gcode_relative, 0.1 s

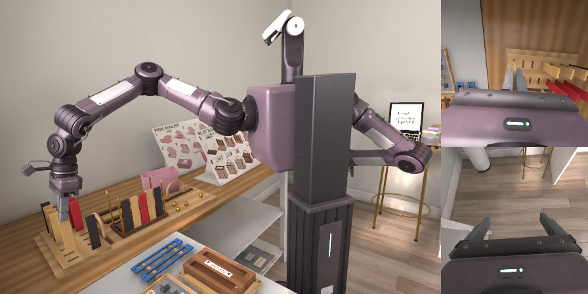R 322 -477 -5, 40 -55 -73, -81 -59 0, 110. L 59 749 171, -11 20 -98, 88 47 0, 5. Base. Camera -721 499 542, 92 -28 -27, -31 -95 -6

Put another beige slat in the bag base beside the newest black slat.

T2 G91 G1 X0.8 Y0.2 Z21.0 A0.0 B0.1 C-1.8 S0.0
